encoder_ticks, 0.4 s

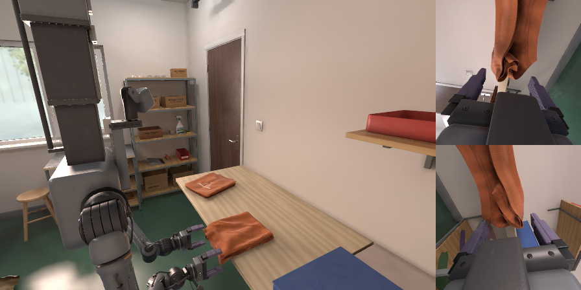R joints 5 23 -74 91 73 -5 -68, 454 -109 790, 100 -1 0, 0 -1 100, 94. L joints 2 21 -69 90 68 -2 -68, 456 107 780, 100 0 0, 0 0 -100, 94. Torso joints 386. Base. Camera 103 -838 1587, 42 86 -27, 90 -44 -2
2109,2309,1204,3082,2873,1988,1279,94,2068,2288,1268,3066,2818,2029,1271,94,386,0,0,2048

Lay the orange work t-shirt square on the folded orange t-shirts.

2134,2291,1247,3044,2819,1980,1292,94,2110,2271,1293,3022,2776,2007,1293,94,386,0,0,2048
